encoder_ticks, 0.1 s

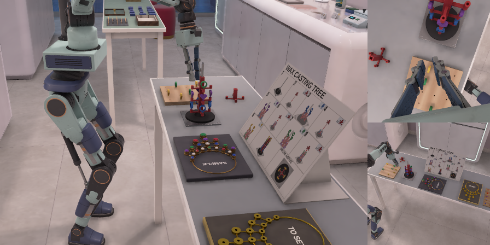R joints 70 56 75 105 -76 66 79, 531 -217 129, 18 -21 -96, -74 -67 1, 21. Torso joints 388. Base. Camera 516 -1766 658, -1 90 -43, 100 3 3
2842,2686,2900,3247,1182,2794,2950,21,388,0,0,2048

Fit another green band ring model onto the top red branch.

2766,2691,2869,3232,1178,2816,3112,21,387,0,0,2048
